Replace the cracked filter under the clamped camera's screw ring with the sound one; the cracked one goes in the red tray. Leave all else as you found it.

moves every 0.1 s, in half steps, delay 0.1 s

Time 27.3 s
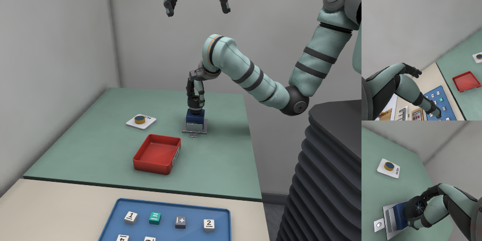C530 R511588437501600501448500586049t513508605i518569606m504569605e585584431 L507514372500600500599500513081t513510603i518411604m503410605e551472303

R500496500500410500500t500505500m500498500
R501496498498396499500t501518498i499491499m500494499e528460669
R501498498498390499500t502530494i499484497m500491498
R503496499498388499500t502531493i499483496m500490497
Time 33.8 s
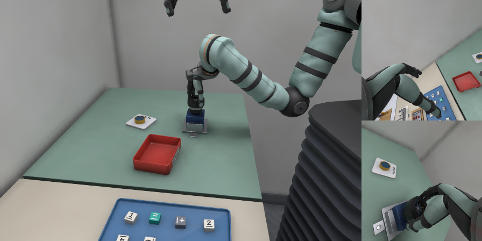C530 R511588437501600500463500593058t513504605i517575606m503574606e583583424 L507514372500600500599500513081t513510603i518411604m503410605e551472303

R503496499500456500500t500511500i500489500m500490500
R502496501499432502500t500505500i500498500m500499499
R500496500499410502500t500517498i500493499m500497498e527484645
R501496498500398500500t501529495i500486498m501493498
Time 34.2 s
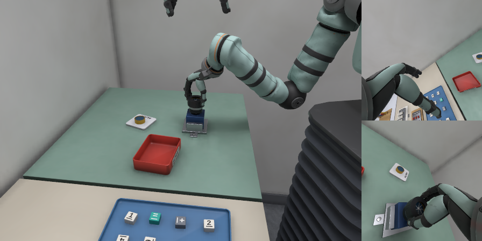C530 R511588436500600501423499564048t514508605i517569606m503569605e588583446 L507514372500600500599500513081t513510603i518411604m503410605e551472303

R503498499498392499500t501531493i500485497
R502496501498388499500t501532492i500482497m500489498
R500496500498388499500m500489498
R500496500498390499500i499481497e503438577
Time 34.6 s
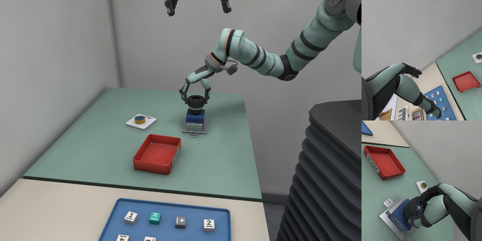C530 R511588436501600501401501485046t514510605i518568605m503568605e593568476 L508514372500600500599500513081t513510603i518411604m503410605e551472303

R500496500497390501500
R498496499497390501500e470456534
R498494499500390500500t500528493i499484497m501490498e451464514
R498494499500390500500t499527495i499486498m501492499
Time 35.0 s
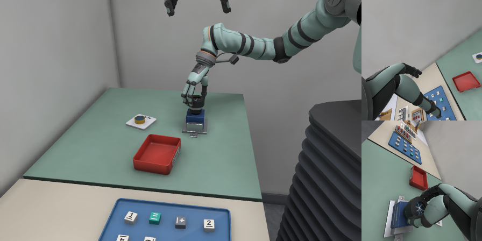C530 R512588436500600501446501416046t515509605i518568605m503568605e587558484 L508514373500600500599500513081t513510603i518411604m503410605e551472303

R498494499498390499500t498525495i499487498e422468491
R499494497498390499500t497524495m501493499
R499492497499388502500
R499492497500388500500t497523496i499488499
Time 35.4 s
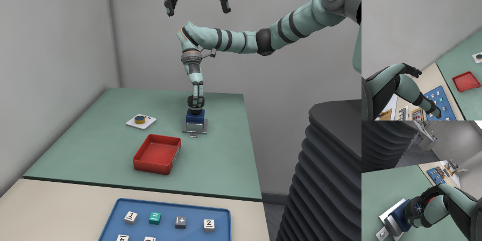C530 R512588437500600500527500404046t515509605i518568605m504568605e571551482 L507514373500600500599500513081t513510603i518411604m503410605e551472303

R497492496500390500500t497524495i499487498e416464462
R498492495500390500500t497525495e423458462
R498490495502392501500t497526495i499485498m500492499e427438471
R498490495502408501500t497527494m500491498e441434479
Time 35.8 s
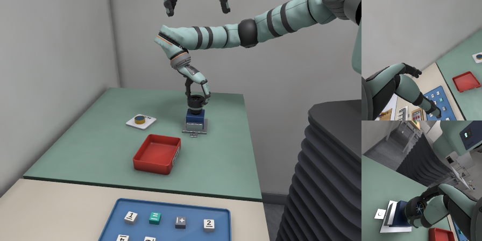C530 R512588437500600500589500455046t515510605i518568605m504569605e554540476 L507514373500600500599500513081t513510603i518411604m503410605e551472303

R500492496500430500500e458448481
R500492496500460500500e477470487
hold
hold
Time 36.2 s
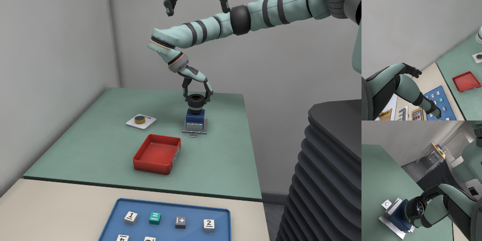C530 R512587437500600500599500487046t514510604i518569606m503569606e549533474 L507514372500600500599500513081t513510603i518411604m503410605e551472303

hold
R501480494t497524495e495484502
R500466496499502502500t497522496i499486498m501491498e492468507
R498458503500514500500t499520496i499487498e499468511
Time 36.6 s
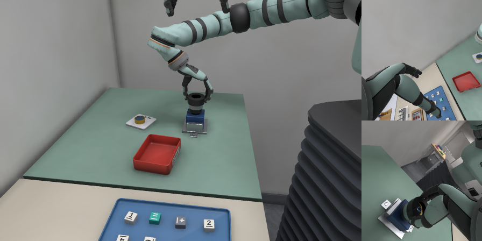C530 R511584437500600500599500486046t511510604i518569606m503570606e548530475 L507514372500600500599500513081t513510603i518411604m503410605e551472303

R496458516500528500500t501519497i499488498e506472517
R488474534500546500500t502519497m501491498
R479492550500560500500t502518498i499490499
R474500563500564500500m501492499
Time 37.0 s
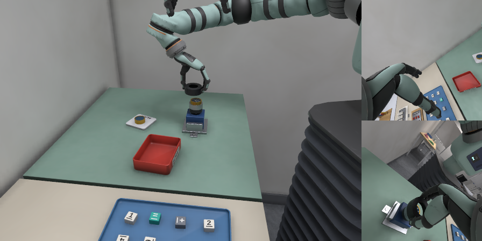C530 R508579444500600500589500454047t511509604i518568605m504569605e552525480 L507514372500600500599500513081t513510603i518411604m503410605e551472303

R472504567499564502500m500493499e523510520
R476506560499564502500
R479508555502564501500t502518498
R482514545502564501500
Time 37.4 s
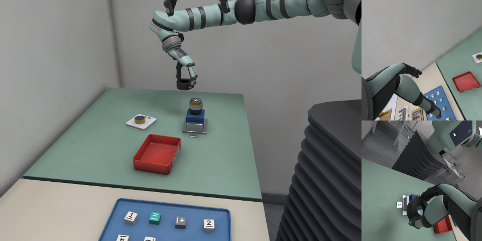C530 R502581458500600499556499417047t511510605i518568605m503569605e557527485 L507514372500600500599500513081t513510603i518411604m503410605e551472303

R486522538502564501500t503518498
R489530533502564501500
R491538525499564502500
R496546516499564502500
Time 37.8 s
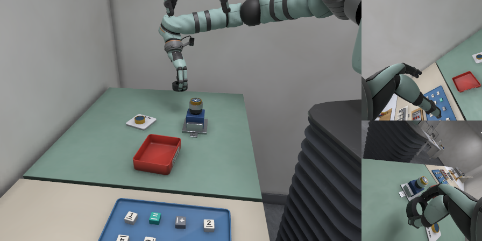C530 R499588466500600500509500400047t513510605i518569605m503569605e565530489 L507514372500600500599500513081t513510603i518411604m503410605e551472303

R500550509502564501500
R501556503502560501500
R504558497499550502500
R503550495499532502500
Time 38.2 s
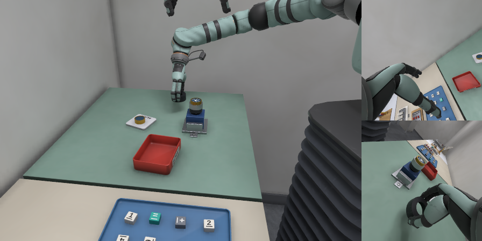C530 R498601468500600500465500406047t514510605i518569605m503569605e573534492 L507514372500600500599500513081t513510603i518411604m503410605e551472303

R502540497502516501500
R502528497
R503516495
R505506496499500502500
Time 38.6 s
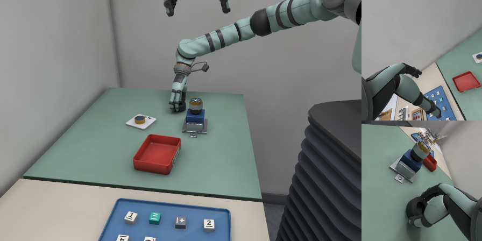C530 R498609467500600500458500409047t514510605i518569605m503569605e573538491 L507514372500600500599500513081t513510603i518411604m503410605e551472303

Rt500517497
hold
hold
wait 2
Rt500509500i500495500m501497500
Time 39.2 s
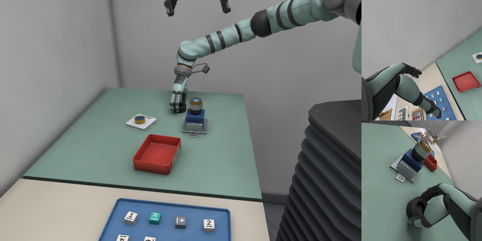C530 R498609467499600500458500409048t513509605i518569606m503569605e574539491 L507514372500600500599500513081t513510603i518411604m503410605e551472303

Rt500501500i500500501m500500501
Rt500499500i500501500m500501500
R501494498t500499500i500502500m500502500
R501484498t500498500e494486503
R503468499t500498500i500503500m500503500e498476508
R503448499t500493500i500507500m500507500
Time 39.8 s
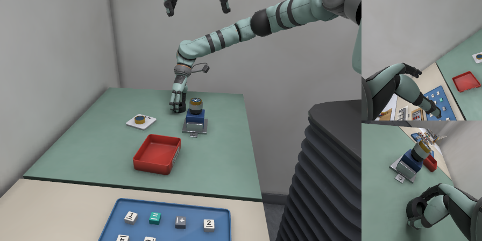C530 R498607467500600500458500409052t513507605i518571606m503572606e574536492 L507514372500600500599500513081t513510603i518411604m503410605e551472303

R503432499500502500500
R504430497500508500500
R503432495500512500500
R506438490500512500500t499500500
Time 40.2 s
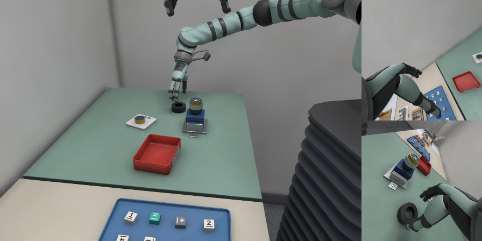C530 R498593467499600500454500411064t513501605i518578606m503578606e576526496 L507514372500600500599500513081t513510603i518411604m503410605e551472303

R509446484500514500500
R512454475498516499500
R516460468498514499500
R520468461500514500500
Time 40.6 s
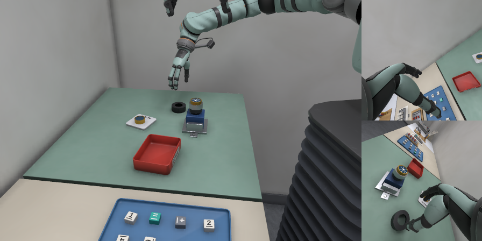C530 R500583463500600500444500417065t513501605i518578606m503578606e580517499 L507514372500600500599500513081t513510603i518411604m503410605e551472303

R523476451500514500500
R526484441499514502500
R529488436499514502500
R530490434498514499500
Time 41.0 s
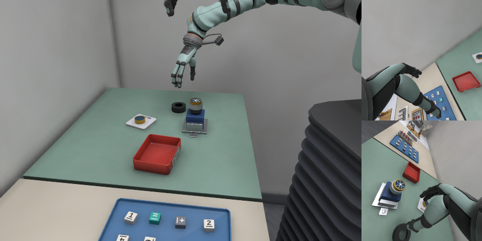C530 R505579452499600501435500424065t512501605i518578606m503578606e581510500 L507514372500600500599500513081t513510603i518411604m503410605e551472303

R529494436498514499500
R526504446500514500500
R522514457500512500500
R514526471498508499500
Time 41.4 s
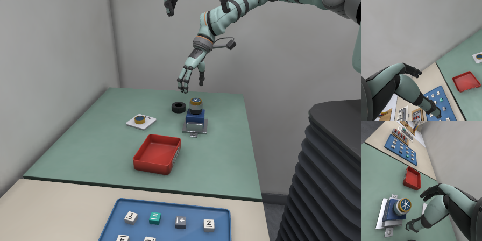C530 R510579439499600501428500431065t512501605i518578606m503578606e580511499 L507514372500600500599500513081t513510603i518411604m503410605e551472303

R507536483
R504532493500502500500
R504522497
hold
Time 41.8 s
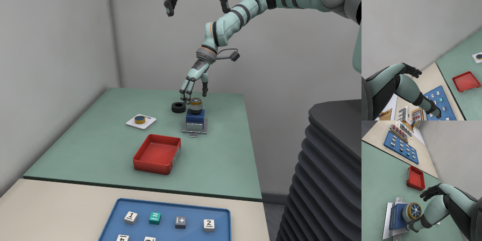C530 R511587436500600500426500433065t512501605i518578606m503578606e579517498 L507514373500600500599500513081t513510603i518411604m503410605e551472303

hold
hold
hold
R502498501t500502500i500499500m500498500
R502498501500498500500t500508500i500494500m500492500
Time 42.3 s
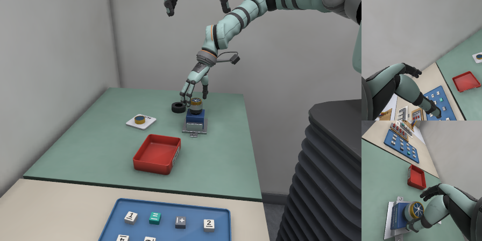C530 R511587436500600500426500433064t512501605i518578606m503578606e579518498 L507514372500600500599500513081t513510603i518411604m503410605e551472303

Rt500511500i500490500m500488500
R503498499t500511500i500490500m500488500
Rt500510500i500490500m500488500
Rt500510500i500489500m500488500
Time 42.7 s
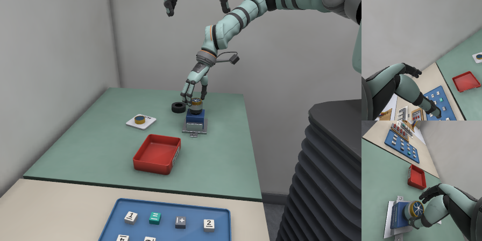C530 R511588437500600500426500433042t513512605i518568606m503566606e579517498 L507514372500600500599500513081t513510603i518411604m503410605e551472303

Rt500509500m500494500
Rt500499499i500493499m500494499
Rt500503499i500496499m500496498
Rt501510498i500493498m500494498
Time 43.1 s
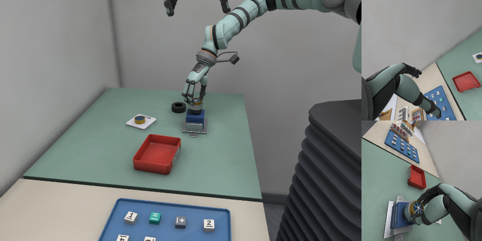C530 R511588436500600500426500433032t512515605i518560606m503560606e579517498 L507514372500600500599500513081t513510603i518411604m503410605e551472303

Rt502518497i499491498m501493498
R503494499500502500500t502518496i499490497
R503486499i499489497m501492497
R503476499m500491497
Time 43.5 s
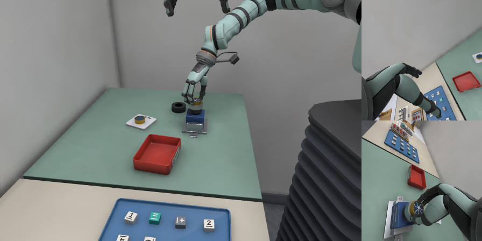C530 R511587436500600500426500433030t512517604i518560605m503560606e579517499 L507514372500600500599500513081t513510603i518411604m503410605e551472303

R501462494i500488497
R496456486m500493498
R487466474
R477480462
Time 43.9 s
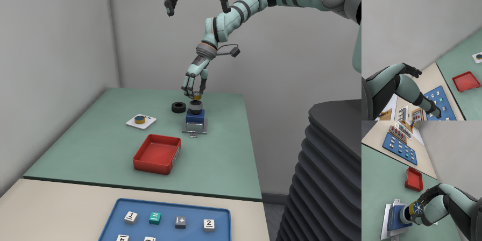C530 R510580435500600500426500433029t513517604i518559605m503558605e577514498 L507514372500600500599500513081t513510603i518411604m503410605e551472303

R470496447
R463506434
R456510423
R452514414
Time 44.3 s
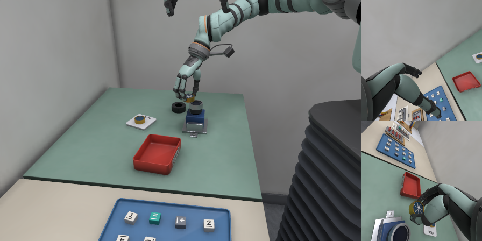C530 R502580422501600500426500433029t513517604i518559605m503558605e566526491 L507514373500600500599500513081t513510603i518411604m503410605e551472303

R450514413
R452512418
R459512429
R468514441
